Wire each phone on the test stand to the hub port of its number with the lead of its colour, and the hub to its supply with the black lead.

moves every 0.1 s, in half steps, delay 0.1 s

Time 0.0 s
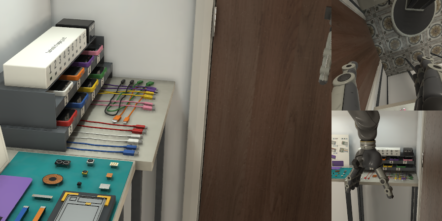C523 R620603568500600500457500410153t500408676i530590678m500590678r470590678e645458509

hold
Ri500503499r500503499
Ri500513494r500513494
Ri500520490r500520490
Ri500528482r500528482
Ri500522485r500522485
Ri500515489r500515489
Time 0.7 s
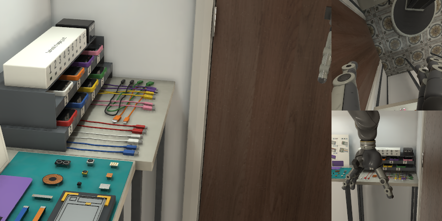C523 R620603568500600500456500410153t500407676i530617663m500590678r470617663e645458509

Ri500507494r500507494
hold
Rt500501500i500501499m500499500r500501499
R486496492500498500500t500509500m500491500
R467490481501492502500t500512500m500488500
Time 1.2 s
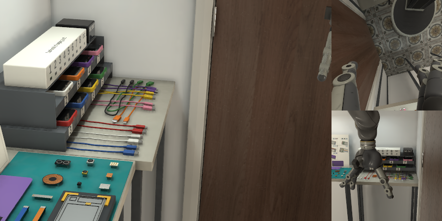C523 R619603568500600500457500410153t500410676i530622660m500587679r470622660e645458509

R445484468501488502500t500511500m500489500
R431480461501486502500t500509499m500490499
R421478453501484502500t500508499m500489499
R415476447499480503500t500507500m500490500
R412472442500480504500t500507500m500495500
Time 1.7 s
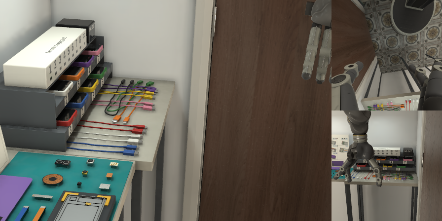C523 R600597556498600501471500404121t500425676i530623659m500569678r470623659e640454501

R414474438500480504500t500507500m500497500
R418474433499480503500t500499500m500494500
R422474428499480503500t500507501i500499501m500480500r500499501
R424472425500480504500t500502499i500502498m500501500r500502498
R429474421500480504500t500505500i500502498m500499500r500502498
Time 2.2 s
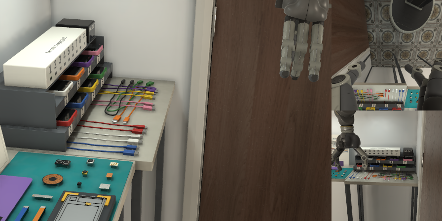C523 R578590537495600501490501401101t500431677i530622659m500555678r470622659e636451491

R433474419499480503500t500501499i500503497m500510500r500503497
R437474414498480504500
R442472411498480504500i500504496r500504496
R450472409498480504500
R452472405498478504500
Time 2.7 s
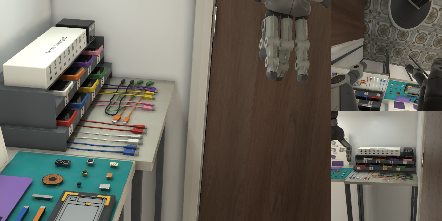C523 R561582512492600500509500400109t500433676i530622659m500565678r470622659e634448481

R456474403499478503500
R462474401500480504500
R468472400498480504500
R475472400498480504500
R478474398498480504500
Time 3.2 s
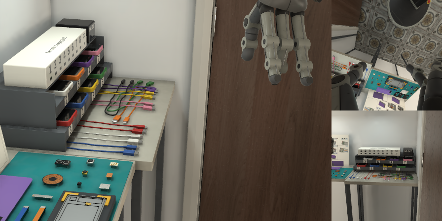C523 R552574485489599498528501404109t500433676i530622659m500565678r470622659e636445471

R485472396498478504500
R491472395498478504500
R496472396497478502500
R501472396497478502500
R505472395495478503500
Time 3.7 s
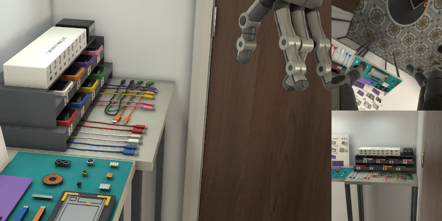C523 R550567455487599494548501412109t500433676i530622659m500565678r470622659e641443462

R514472394495480503500
R521472397497480502500
R523472398498478504500
R527472400497478502500
R533474406497480502500
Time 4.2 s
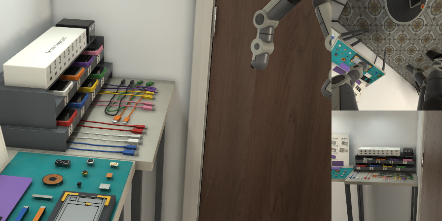C523 R556559427486598489564501423109t500433676i530622659m500565678r470622660e650442453

R533476418497482502500
R533480428496484500500
R525482442496486500500
R517486456498488501500
R511492472
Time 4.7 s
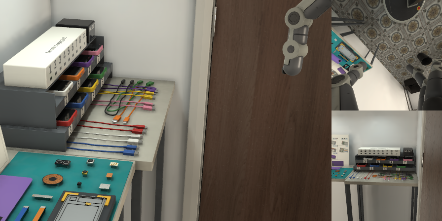C523 R564553408486598485575501434109t500433676i530622659m500565678r470622660e657442448

R504498488497498499500
hold
hold
hold
R500502500
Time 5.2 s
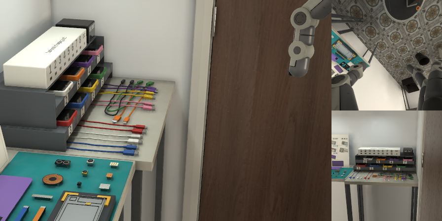C523 R564553406486598484575500434109t500433676i530622659m500565678r470622659e657442448

R500512500e499512498
R500524500e501526497
R500534500e502536499
R500544500e497540502
R501552502e493542504
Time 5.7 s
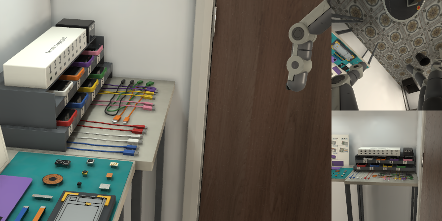C523 R564561406486598484575500434109t500433676i530622659m500565678r470622660e657449448

R501548502e497542502
R500542500e500542500
R500540500e501542497
R500540500e500540500
R500538500e500540500
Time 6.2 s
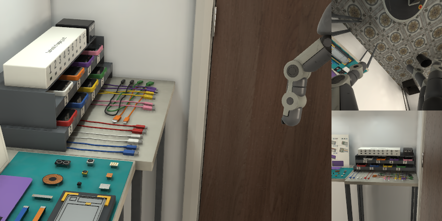C523 R564573406486598484575500434109t500433676i530622659m500565678r470622660e656460448

R500538500e502540499
R500538500e502540499
R500540500e500540500
R500538500e500540500
R500538500e500540500
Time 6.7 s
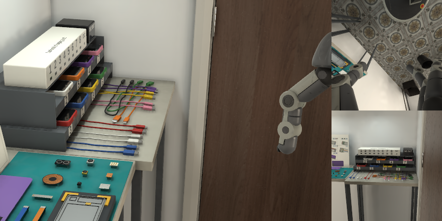C523 R564584406486598484575500434109t500433676i530622659m500565678r470622660e656472448

R500538500e502540499
R501540502e500540500
R501540502e500540500
R500532500e505540497
R500522500e508536495
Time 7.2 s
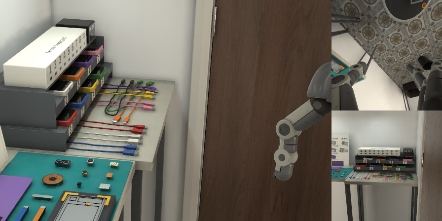C523 R564595407486598484575500434109t500433676i530622659m500565678r470622660e657483448

Re505518497
hold
hold
hold
hold
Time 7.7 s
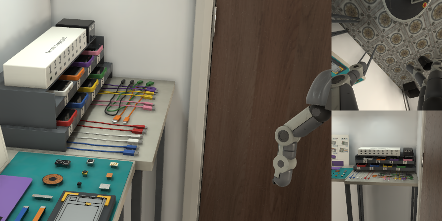C523 R564596406486598484575500434109t500433676i530622659m500565678r470622659e657485448

hold
B509500500
B524500500
B537500500
B543500500
B541500500
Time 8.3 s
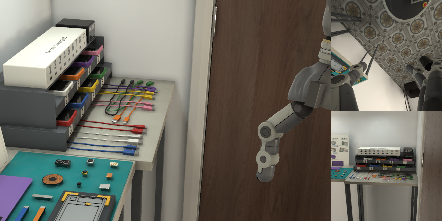C523 R554596412486598484575500434109t500433676i530622659m500565678r470622660e645485454

B531500500
B515500500
B505500496
B505500487
B511500476
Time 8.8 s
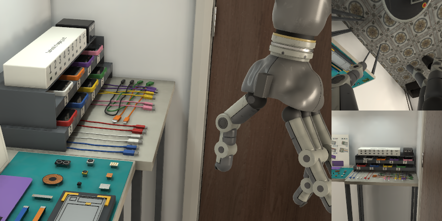C523 R544596417486598484575500434109t500433676i530622659m500565678r470622659e636485458

B516500467
B519499458
R501500502 B523499449
B527499442
B530498436
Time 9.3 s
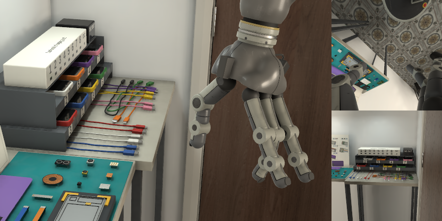C523 R529596440484598487564500423109t500433676i530622659m500565678r470622659e626485466

R499500503 B532498429
B534498427
B536497423
B537497421
B536497423
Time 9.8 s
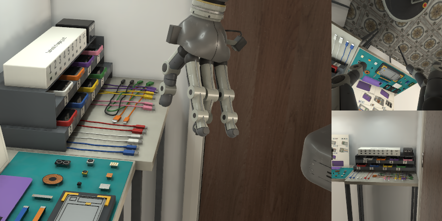C523 R513596485481598492539500408109t500433676i530622659m500565678r470622660e613485484

B536497423
B535497425
B534497429
B531498434
B528498441
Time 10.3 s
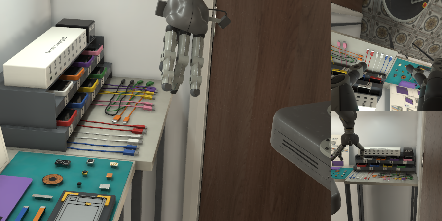C523 R510596535479598497511500401109t500433676i530622659m500565678r470622660e606485504

B525498446
B522498453
B518499463
B514499473
R500500496 B509499481
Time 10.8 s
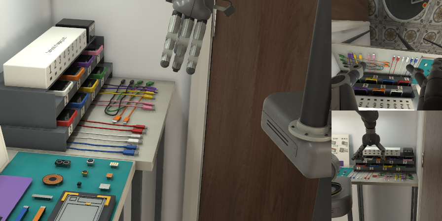C523 R516596565479598501494500400109t500433676i530622659m500565678r470622660e605485517

B504499490
R500498496
hold
R500500500
hold
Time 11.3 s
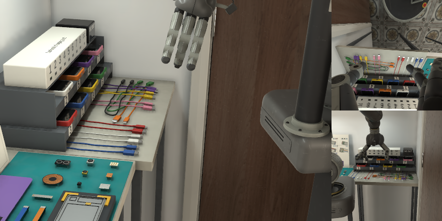C523 R517596569479598502491500400109t500433676i530622659m500565678r470622659e605485517

hold
hold
R505524497494520501500t500507500i500503497m500495500r500503497 B500500500
R509548492488542503500t500514500m500489500
R512566490485558507500t500513500m500489500
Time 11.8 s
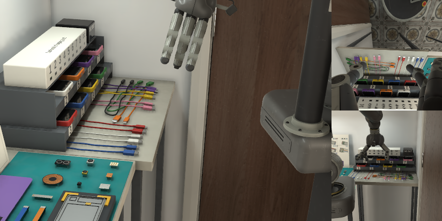C523 R518600568479598501480497402105t500435676i530622660m500563678r470622660e604485520

R514574489484568508500t500508500m500489500
R513566487484568508500t500504500m500489497
R509554487487566506500t500503500m500488493
R507544484488564503500t500505500m500488488
R503528482488562500500t500510494m500487485
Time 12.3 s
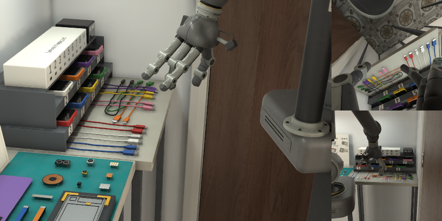C523 R520617565474597502427482434075t500446676i530621660m500544674r470621660e603485528

R501518483487562499500t500512490m500489489
R501512483488560496500t500512486m500490493
R498508482488560496500t500512486m500491498
R496504482488562496500t500510490m500488499
R497502481487562494500t500507495m500489500
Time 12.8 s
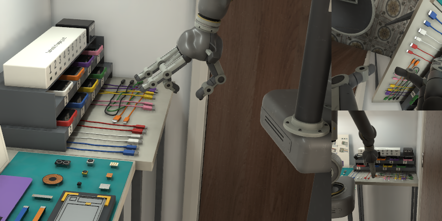C523 R520621560479598505403480488040t500464661i530621660m500527660r470621660e601485531

R497504483489560493500t500504499m500495500
R497508483492560491500t500504501m500496500
R496508482492560491500t500504501
R496510482494564490500t500505501
R496512482493566488500t500507500
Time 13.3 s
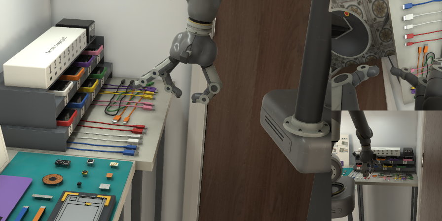C523 R520623555490599505412488546024t500471658i530621660m500518660r470621660e597487537

R485514483493568485500t500506500
R474516485494572483500t500505500
R462518488494574480500t500505500
R451520493496572479500t500501499i500503497m500497499r500503497
R444520497496570479500t500502498i500500499m500494497r500500499
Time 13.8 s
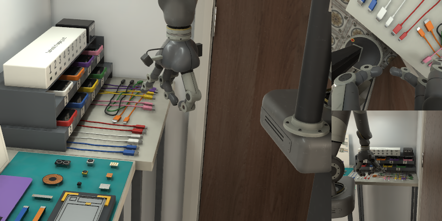C523 R513627551509600500461503592016t500478658i530621660m500518660r470621660e579494551

R445518499494560480500t500500499i500504497m500499499r500504497
R452514499494548483500t500502500m500502501r500503497
R465510501495536489500t500501501i500505496r500506494
R477508500497526492500i500505496
R490504499498512497500i500503497r500503497
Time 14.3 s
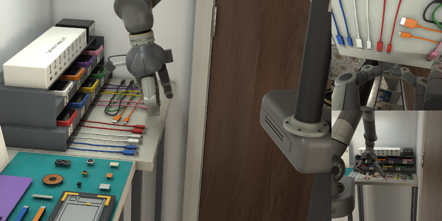C523 R501631551523597489509510599014t500480658i530623659m500517660r470619662e564505558

hold
Ri500502498r500503497
R500498500r500506494
hold
hold
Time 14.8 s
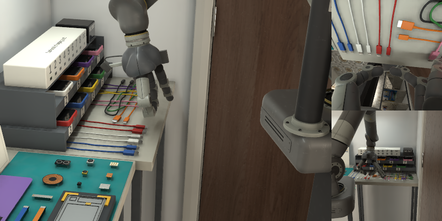C523 R500632551523596487512510599014t500480658i530623659m500517660r470618662e563505558

R500502500
R500512500i500503497e497506511
R500520500
R501520502
R500514500
R502508499i500502498
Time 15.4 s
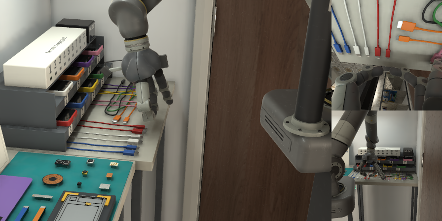C523 R500635551523596487512510599014t500480658i530623659m500517660r470619662e562507560

R501504497i500502498
R503502489i500503498
R504502476
R508500467i500503497
R509500466i500500499
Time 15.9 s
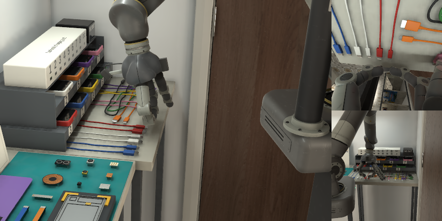C523 R501636547523597488512510599014t500480658i530626656m500517660r470619662e562506559

R512500474i500499500
R515496483i500499501
R510482494
R503472505i500499501
R494478528
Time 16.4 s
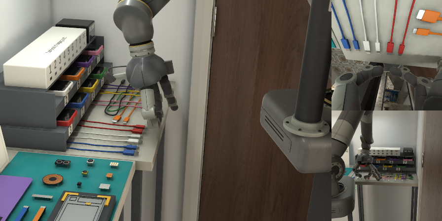C523 R504634542523597487512510599014t500480658i530626656m500517660r470619662e564503556

R490490549
R489500559
R491502553
R492502540
R496502531
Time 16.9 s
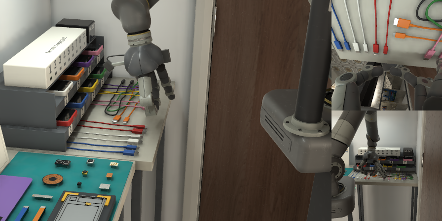C523 R501632555523596487512510599014t500480658i530624657m500517660r470619662e564506561

R497502518
hold
hold
hold
hold
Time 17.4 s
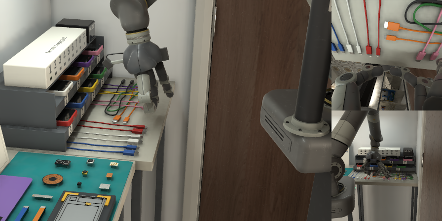C523 R500632558523596487512510599014t500480658i530624657m500517660r470619662e564506561

R500500481
R498504463
R498510459
R500518467500502500500
R501520483
